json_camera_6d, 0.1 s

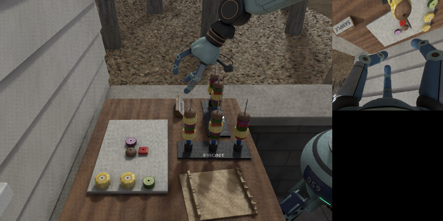R 65 -107 839, -51 67 54, -73 0 -69, 56, tips 0 -8 147, 55 32 147, -33 19 147. Base. Camera 656, -1 -82 -57
{"arm": {"position": [0.065, -0.107, 0.839], "rotation": [0.464, 0.738, -0.490, -0.726, 0.000, -0.687], "gripper": 0.056, "thumb": [0.000, -0.008, 0.147], "index": [0.055, 0.032, 0.147], "middle": [-0.033, 0.019, 0.147]}, "base": [0.000, 0.000, 0.000]}

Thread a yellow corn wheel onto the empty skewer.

{"arm": {"position": [0.022, -0.064, 0.819], "rotation": [0.539, 0.707, -0.457, -0.667, 0.026, -0.745], "gripper": 0.057, "thumb": [0.000, -0.009, 0.147], "index": [0.055, 0.032, 0.147], "middle": [-0.033, 0.019, 0.147]}, "base": [0.000, 0.000, 0.000]}
